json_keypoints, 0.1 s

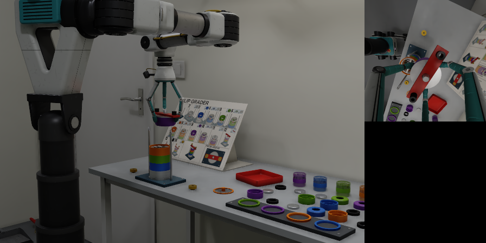R 560 -50 1025, -1 0 -100, 88 -47 0, 74, tips 0 -42 199, 38 23 199, -37 22 199. Base. Camera -1041 -951 1283, 88 45 -14, 46 -89 -1
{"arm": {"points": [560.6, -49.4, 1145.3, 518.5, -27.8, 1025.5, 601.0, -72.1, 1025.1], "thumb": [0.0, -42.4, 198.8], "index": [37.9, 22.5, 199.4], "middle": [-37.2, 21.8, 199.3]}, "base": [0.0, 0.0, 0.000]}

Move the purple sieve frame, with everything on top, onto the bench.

{"arm": {"points": [591.6, -42.6, 1094.8, 559.7, -21.1, 974.5, 624.2, -66.1, 975.1], "thumb": [0.0, -27.0, 196.4], "index": [16.9, 9.7, 195.5], "middle": [-16.6, 9.7, 195.3]}}
